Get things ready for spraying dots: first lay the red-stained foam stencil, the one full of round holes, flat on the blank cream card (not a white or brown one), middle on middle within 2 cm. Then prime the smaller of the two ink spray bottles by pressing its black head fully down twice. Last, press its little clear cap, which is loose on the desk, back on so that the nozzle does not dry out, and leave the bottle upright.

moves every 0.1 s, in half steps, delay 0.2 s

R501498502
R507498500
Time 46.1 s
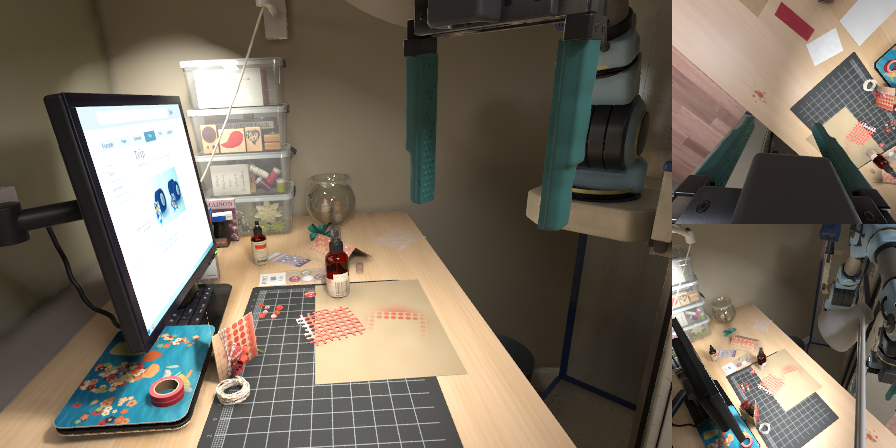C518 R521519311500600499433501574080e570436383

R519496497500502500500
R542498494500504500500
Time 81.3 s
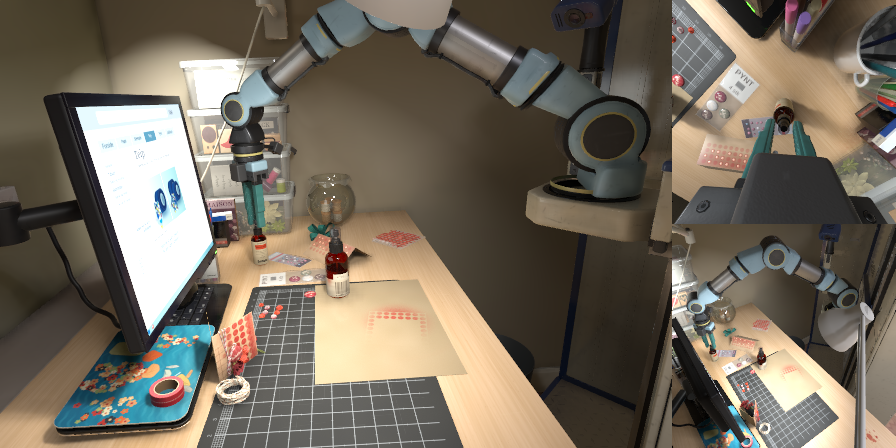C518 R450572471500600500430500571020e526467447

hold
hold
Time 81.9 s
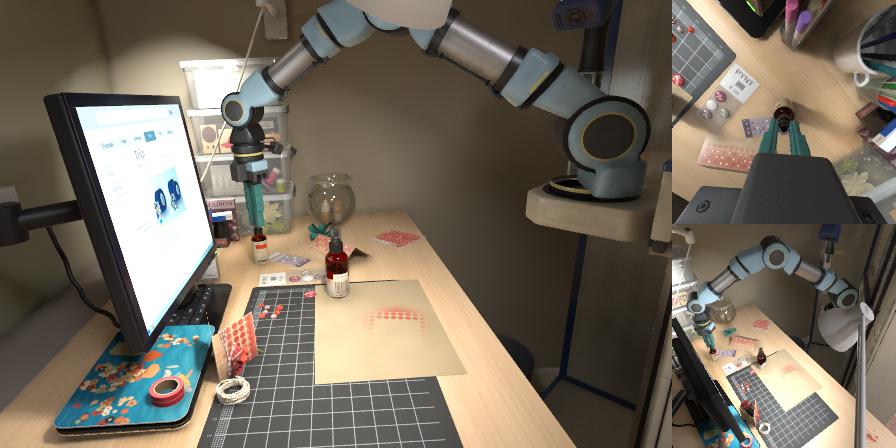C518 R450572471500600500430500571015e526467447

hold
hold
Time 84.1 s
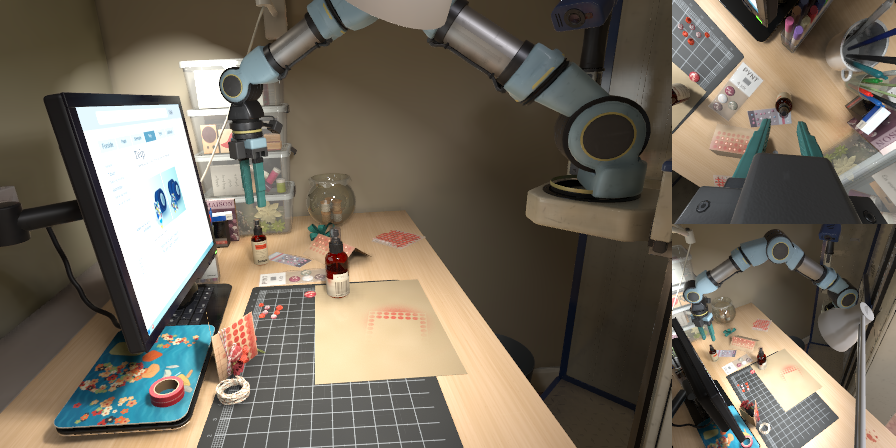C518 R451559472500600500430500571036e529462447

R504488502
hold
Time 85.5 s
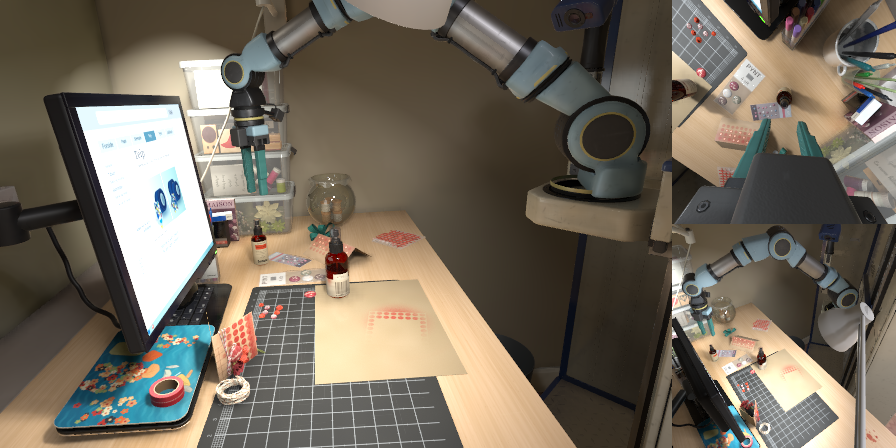C518 R452554473500600500430500571036e532459447

hold
hold
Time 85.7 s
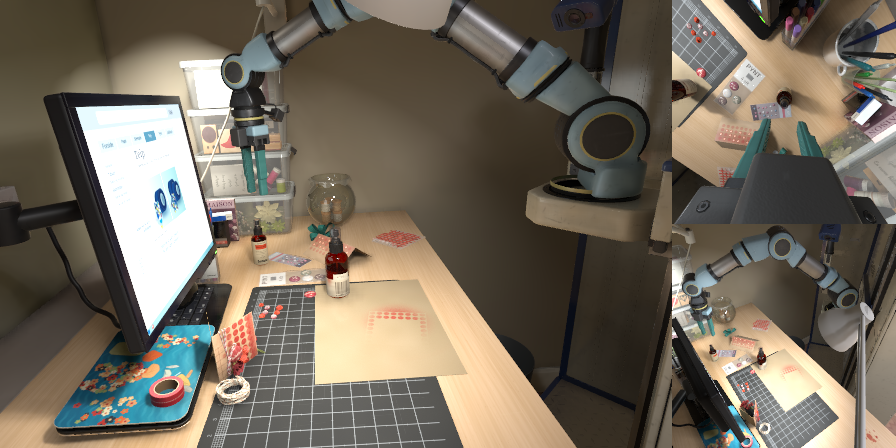C518 R452554473500600500430500571036e532459447

hold
hold
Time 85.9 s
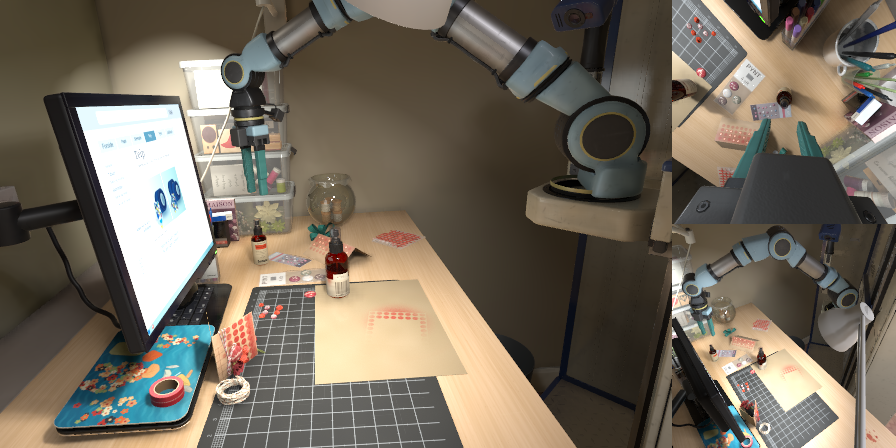C518 R452554473500600500430500571036e532459447

done
